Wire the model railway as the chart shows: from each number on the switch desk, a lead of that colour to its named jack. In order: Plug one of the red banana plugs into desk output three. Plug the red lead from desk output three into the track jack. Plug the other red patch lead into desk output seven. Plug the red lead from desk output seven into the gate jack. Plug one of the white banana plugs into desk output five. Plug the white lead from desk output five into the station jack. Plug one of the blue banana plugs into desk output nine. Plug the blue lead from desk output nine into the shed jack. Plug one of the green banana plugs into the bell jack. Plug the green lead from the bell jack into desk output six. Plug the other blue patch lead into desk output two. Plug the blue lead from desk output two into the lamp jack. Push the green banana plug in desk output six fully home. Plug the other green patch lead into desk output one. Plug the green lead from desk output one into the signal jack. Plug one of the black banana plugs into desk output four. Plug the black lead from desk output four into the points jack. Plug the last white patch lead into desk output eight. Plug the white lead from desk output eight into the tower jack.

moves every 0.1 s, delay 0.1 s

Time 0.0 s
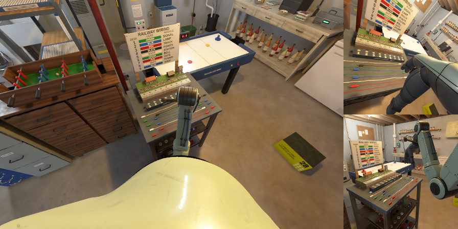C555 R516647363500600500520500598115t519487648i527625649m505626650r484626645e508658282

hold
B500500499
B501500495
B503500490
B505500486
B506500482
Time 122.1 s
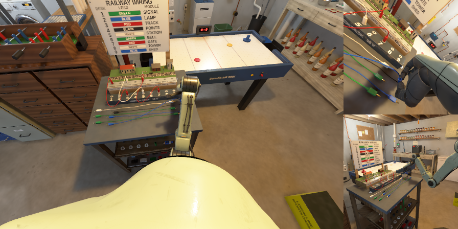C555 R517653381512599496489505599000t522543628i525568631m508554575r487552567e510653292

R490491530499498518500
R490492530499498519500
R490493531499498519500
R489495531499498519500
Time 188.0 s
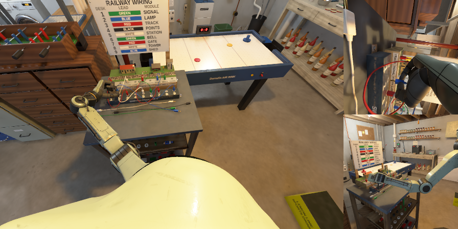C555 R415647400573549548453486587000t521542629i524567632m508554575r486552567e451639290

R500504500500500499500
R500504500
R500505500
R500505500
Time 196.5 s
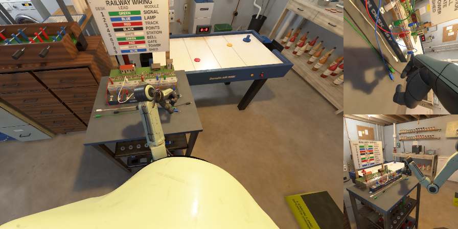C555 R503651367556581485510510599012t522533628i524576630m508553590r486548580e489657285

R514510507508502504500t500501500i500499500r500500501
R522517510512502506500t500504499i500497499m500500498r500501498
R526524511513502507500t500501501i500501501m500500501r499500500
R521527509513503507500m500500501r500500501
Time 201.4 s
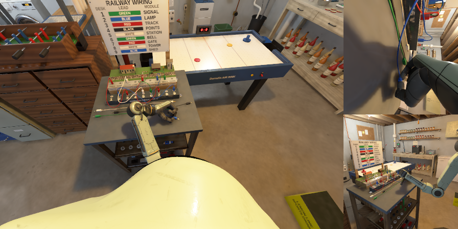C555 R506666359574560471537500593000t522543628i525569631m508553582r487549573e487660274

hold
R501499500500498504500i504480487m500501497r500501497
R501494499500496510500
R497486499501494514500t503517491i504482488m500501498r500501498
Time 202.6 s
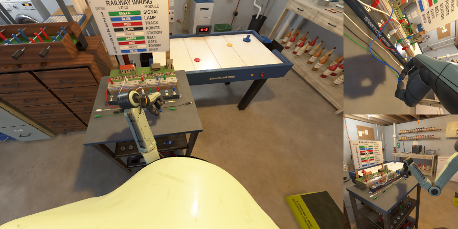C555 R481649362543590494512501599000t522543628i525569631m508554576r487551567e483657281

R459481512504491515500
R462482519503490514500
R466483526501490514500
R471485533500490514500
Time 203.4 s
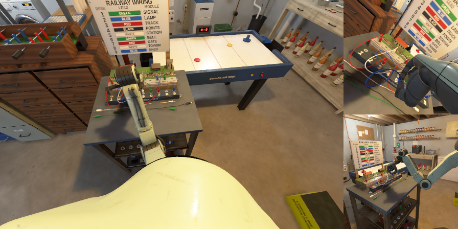C555 R450635384502600504483497598000t522543628i525569631m508554576r487551567e479645301

R490493546495491514500
R490493544494492513500
R491494540495493512500
R492495537495494512500
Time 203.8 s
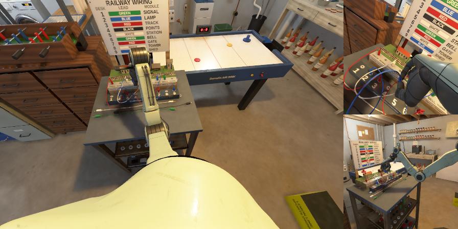C555 R444632403484598493469502595000t522543628i525569631m508554576r487551567e483632317

R493498534495495511500
R494501531497496509500
R494503529497497509500
R495508525497497509500
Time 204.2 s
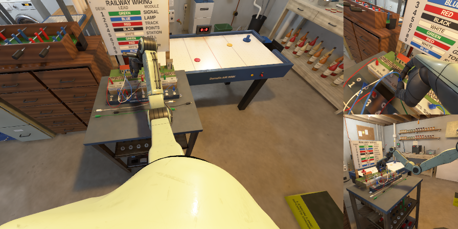C555 R439630418470594483460504592000t522543628i526569631m508554576r487551567e486618327

R496517519497496510500
R497525515497496510500t504518490
R499527511497496511500
R500526506498495513500
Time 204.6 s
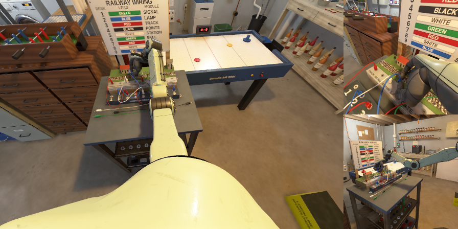C555 R436637426459588475453504588000t522543628i526569631m508554576r487551567e489609333

R502520502499496511500
R502510501499499506500
hold
Rt503517491i503481487
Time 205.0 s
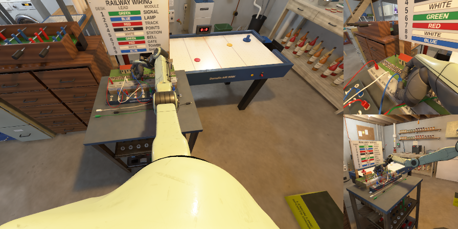C555 R436644427449580469447499585000t523543628i526569631m508554576r487551567e493604336

Rt503513494i502485490m500501499r500501499
Rt502508497i501489493m500501498
Rt502507497i501490494m500500499
R501501499i502490494r500500501
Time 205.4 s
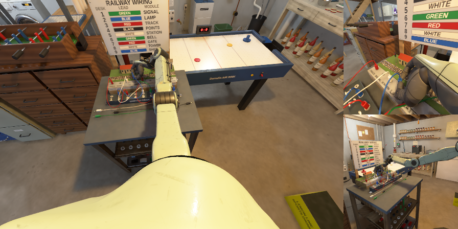C555 R436644427448580469448499585000t523543628i524568631m508555575r487552566e493605336

Rm500500501
hold
hold
hold
R500502500
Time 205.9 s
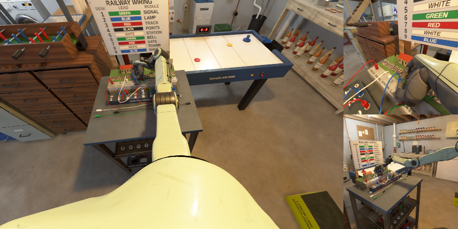C555 R436644427448580470448499585000t523542628i524568631m508555575r487552567e493605335

R500504500
R500505500
R500505500
R500505499
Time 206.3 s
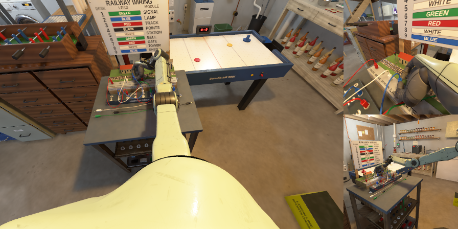C555 R436646427448580469448499585000t523542628i524568631m508555575r487552567e493605335

R500505499
R500504500
Rt501510496i502489493
Rt501512495i503487492
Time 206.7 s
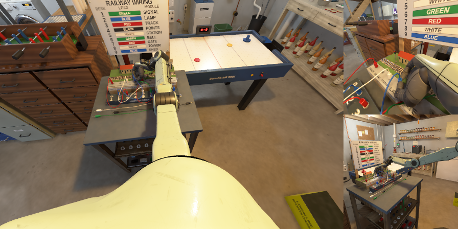C555 R436647427448580470448498585000t523542628i524568631m508555575r487552567e493605336

Rt501514493i503485490
Rt502517491i504482488
R499504499t502519491i502481487
R498506499
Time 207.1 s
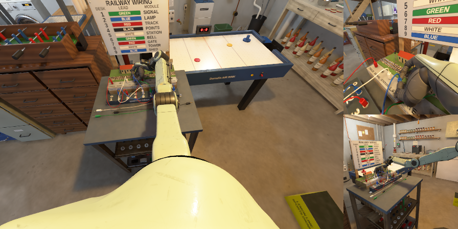C555 R436648427448580470448499585000t523542628i527568631m508555575r487552567e493605336

R499509499t503519490
R499510499
R499512499
R499514498
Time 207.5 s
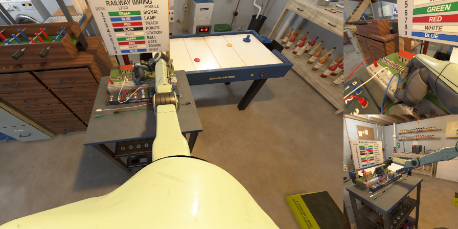C555 R436649428448580470448498585000t524542628i524568630m508555575r487552567e493605336

R498515498
R497514499t501521489i504481488
R497512498
hold
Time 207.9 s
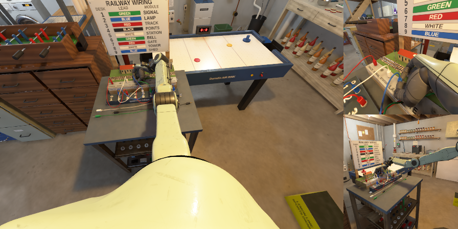C555 R436651428448580470448498585001t525542628i525568630m508555575r487552567e493605336

hold
R498506499
R500501499
R500499500
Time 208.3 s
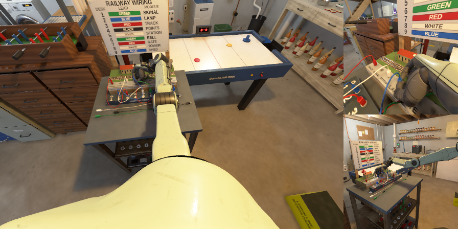C555 R436651428448580470448498586000t525542628i525568630m508555575r487552567e493605336

R500497500
R499497499
Rt500517491i503483490
R500498500t501514493i503485492
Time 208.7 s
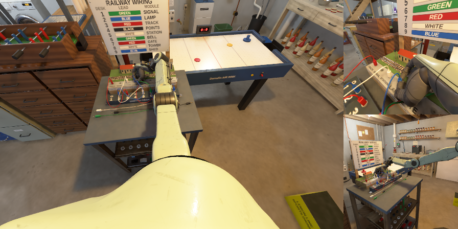C555 R436650427448580470448499585000t524543629i525568631m508555575r487552567e493606335

Rt502515492i503484491
Rt502517491i503482489
Rt503521489i504480487
R500498500t503521488i505479486
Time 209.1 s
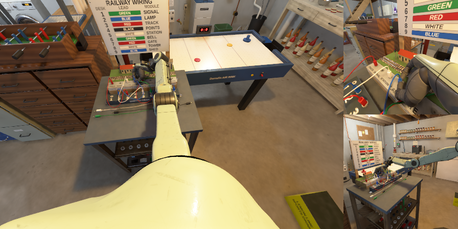C555 R436650427448580469448499585000t522543629i524568632m508555575r487552567e493605335

Rt503522488
hold
hold
R501506500
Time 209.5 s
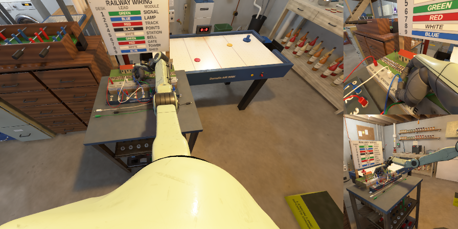C555 R436650427448580469448499585000t521543629i524568632m508555575r487552567e493606335

R501512500
R500510500
R500508500
R500507500t502515492i503485490m500499503r500498503
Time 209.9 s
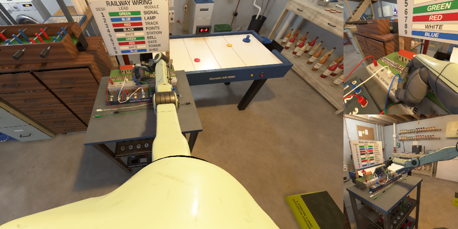C555 R436650428448580470448498585000t522543629i524568632m508555575r487552567e493605337

Rt501503498i501498496m500499507r500498506
Rt500494501i498508499m500498510r500497509
Rt499492501i495510499m500500507r500499507
Rt499492501i497510500m500500507r500499506
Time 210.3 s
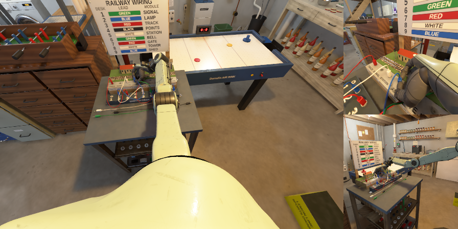C555 R436651427448580470448498585004t523540628i525572630m508553584r487549575e493605336

Rt499496500i498503500r500500503
Rt499500500i500500501r500500504
R501502500t500501500
R507496504i500499500r500500503
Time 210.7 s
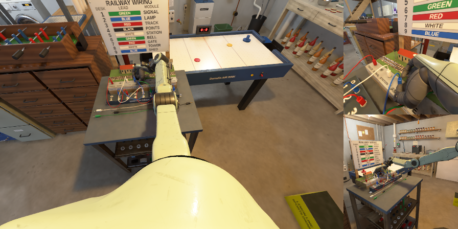C555 R436651428448580470448498585012t522535629i523578630m508553589r487548579e493605336

R514488508
R516475509
R514466507r500500499
R504461502
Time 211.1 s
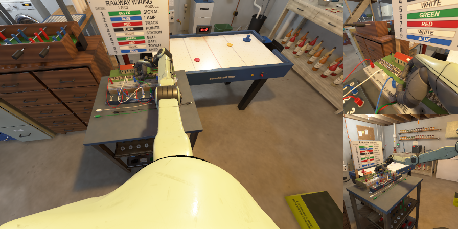C555 R442643431448580470448499585011t522535629i523577631m508553589r487548581e496599338

R497461497t500499500i500501500
R503471492500499500500r500500499
R515480488
R528489483
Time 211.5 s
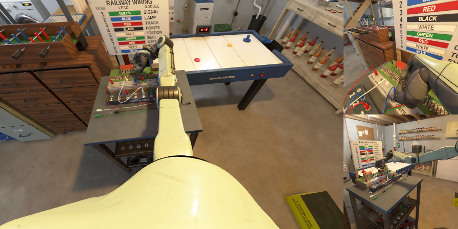C555 R444628429448580470448498585012t522535629i523578631m508553589r487548580e497599338

R537497478499498501500
R539508475
R536516476499498500500
R531526477
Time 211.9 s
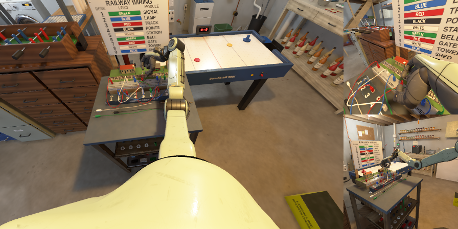C555 R459629419448580470447498585012t522535629i523578631m508553589r487548580e504612333

R525534479499498500500
R515541481
R507542484
R498536487499498500500
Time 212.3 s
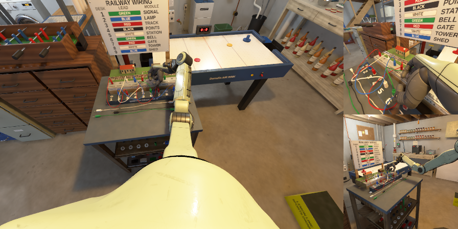C555 R468644410449580469445498584012t522535629i523578631m508553589r487548580e509625324

R493526489
R491517492500499500500
R492510494
R496504497500499500500
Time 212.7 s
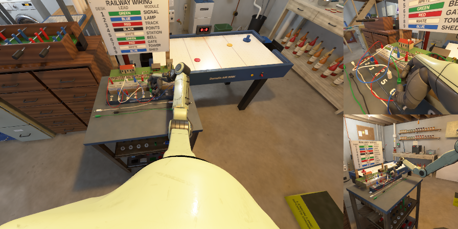C555 R465654406449580467444498583012t522535629i523578631m508553589r487548580e508632319

hold
hold
hold
Rt500503500i500496500
Rt500505500i501495500
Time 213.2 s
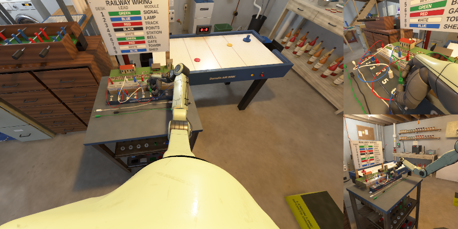C555 R465655405450580467443498582012t522535629i523578631m508553589r487548580e508632318

Ri501495500
Ri501495500
Ri500495500
Rt500501500i500495500
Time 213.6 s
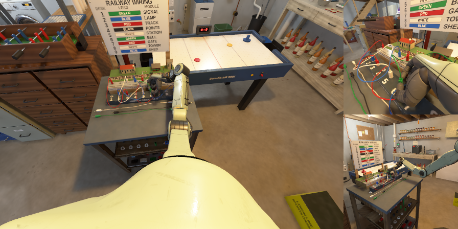C555 R465655405450580467443498582004t522539629i524572631m508553589r487548580e508632318

Rt500502500i500495500
Rt500504500i500500499
Rt500504498i501496498
Rt501512494i502488493m500499497r500501497
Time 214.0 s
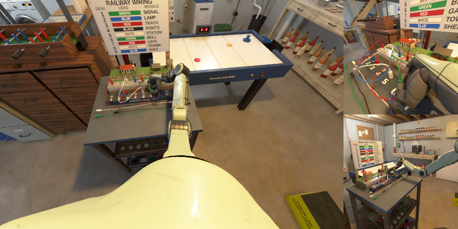C555 R465655405450580467443498582001t522540629i524568631m508553589r487548580e508632318

Rt503518490i504481489m500499496r500500496
Rt503520489i504480488
Rm500500496r500500497
Rt503521488i504479487m500500496r500500497
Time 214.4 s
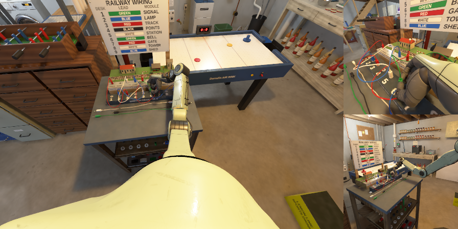C555 R465655405450580467443498582000t522542629i525568631m508552586r487548576e508632318

Rm500500496r500500497
Rm500500496r500501497
Rm500500496r500501497
hold
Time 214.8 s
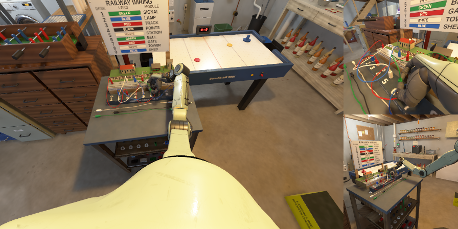C555 R465655405450580467443498582000t522542629i525567631m508552581r487549572e508632318

Rm500501497r500501497
R500497500
R500494500
R500491500t503522488i504479486m500501499r500502499
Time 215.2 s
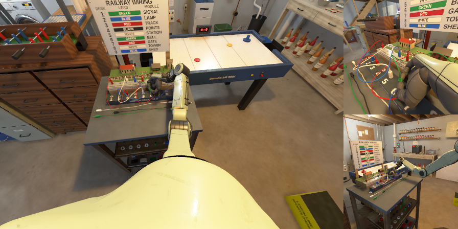C555 R465655405450580467443499582000t522542629i525567631m508553577r487550569e508632318

R500489500
R501490500
R501491500
R500485500
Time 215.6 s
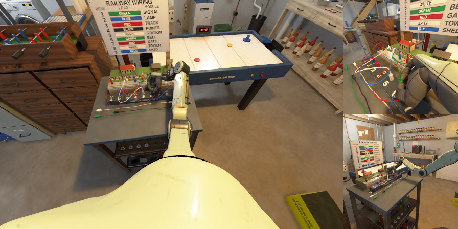C555 R465651405450580467443498582000t521542629i524567632m508554576r487552568e508631319

R501479500
R507485500
R513498500
R509511501
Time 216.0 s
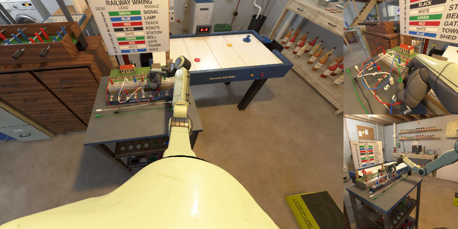C555 R466644406450580467443498582000t521542629i524567632m508554576r487552568e509630321

R502518501
R492515499
R484508499
R478502499
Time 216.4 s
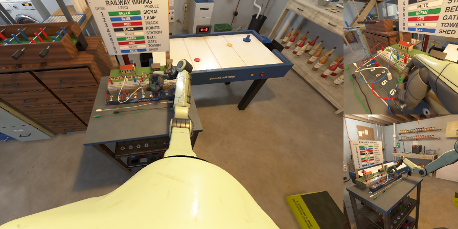C555 R468649405449580467443499582000t521542629i524567632m508554576r487552568e509631319

R476500498
R485499499
R497498500
R513497501
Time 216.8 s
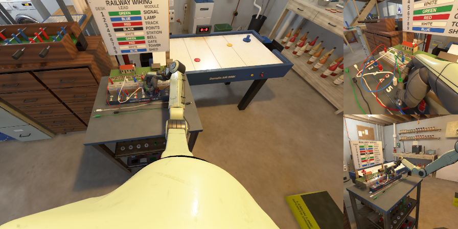C555 R458650405450580467443499582000t521542629i524567632m508554576r487552568e505632319

R522498501
R516499501
R505499500
hold
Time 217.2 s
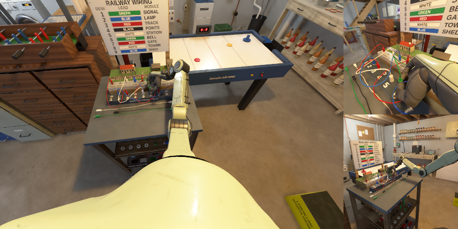C555 R464650405449580467443498582000t521542629i524567632m508554576r487552568e508631319

R500500500
hold
R500503500
R499505499
